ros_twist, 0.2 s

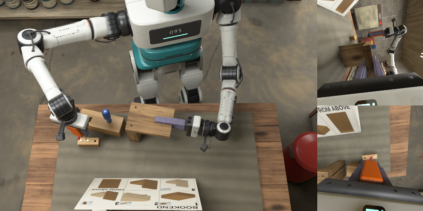R 406 -447 182, -1 -1 -100, -47 -88 1, 42. L 426 -139 162, -40 -92 0, 0 0 100, 20. Base. Camera 890 -201 1401, -39 6 -92, 22 97 -3

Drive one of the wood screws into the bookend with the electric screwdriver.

right_twist: {linear: {x: 0.001, y: 0.001, z: -0.006}, angular: {x: 0.00, y: 0.00, z: 0.00}}
right_gripper: {position: 0.032}
left_twist: {linear: {x: 0.000, y: 0.000, z: 0.000}, angular: {x: 0.00, y: 0.00, z: 0.00}}
left_gripper: {position: 0.000}
cmd_vel: {linear: {x: 0.000, y: 0.000}, angular: {z: 0.00}}
